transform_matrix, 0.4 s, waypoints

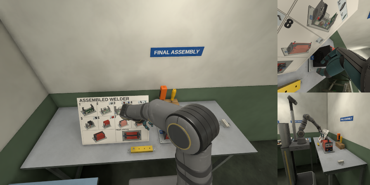R 403 62 139, -24 -24 -94, 65 -76 3, 10, tips 12 24 104, 13 55 106, 5 37 62. Base. Camera 24 154 715, 77 -5 -64, -7 -100 0
matrix: 0.724 0.647 -0.241 0.403 0.599 -0.762 -0.245 0.062 -0.342 0.033 -0.939 0.139; gripper: 0.010; thumb: 0.012 0.024 0.104; index: 0.013 0.055 0.106; middle: 0.005 0.037 0.062
base: 0.000 0.000 0.000

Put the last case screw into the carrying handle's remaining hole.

matrix: 0.812 0.500 -0.300 0.335 0.469 -0.866 -0.173 0.165 -0.346 -0.001 -0.938 0.056; thumb: 0.012 0.023 0.104; index: 0.012 0.055 0.106
